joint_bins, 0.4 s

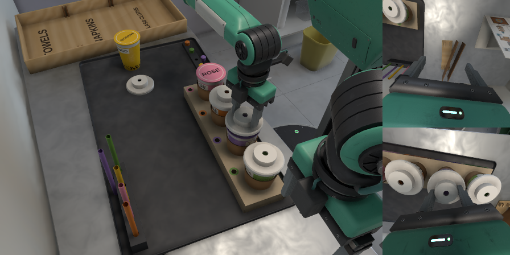R joints 84 5 -90 103 -96 90 -101, 448 105 920, 0 0 -100, -31 95 0, 54. L joints 101 69 -84 99 97 -106 30, 548 452 1096, 0 -1 -100, 1 100 -1, 99. Torso joints 610. Camera 764 569 1516, -23 -61 -76, -94 35 -1

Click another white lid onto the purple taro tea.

125 127 124 126 125 126 127 124 128 128 128 128 128 128 128 229 128
